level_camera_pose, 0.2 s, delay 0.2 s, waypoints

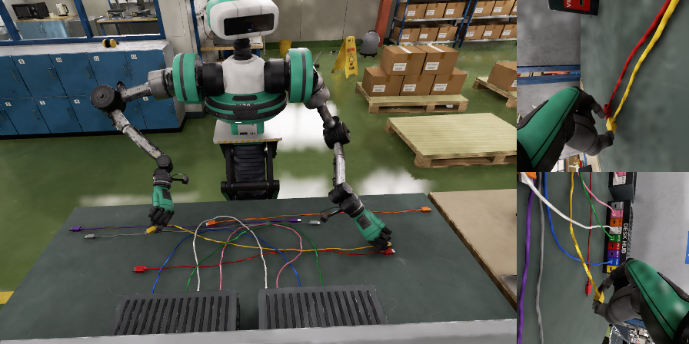R -380 709 670, -53 71 -47, 66 0 -75, 7, tips 15 32 124, 16 63 126, 7 45 63, -10 44 55, -22 42 51. L 396 772 637, 71 70 8, -12 1 99, 13, tips 16 -28 123, 14 -69 125, 6 -43 73, -10 -40 65, -21 -39 59. Base. Camera 795, -2 59 81, 100 3 0
R405677417447571453566500425007t500500500i500500500m500500500r500500500l500500500 L599693409571570508488501599013t500500500i500500500m500500500r500500500l500500500 B500500500

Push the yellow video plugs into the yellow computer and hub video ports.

R405677417447571453566500425000t501514496i502486496m500499501r500499500 L599695411571570509488500599018t499505501i501500501m500500501r500500502
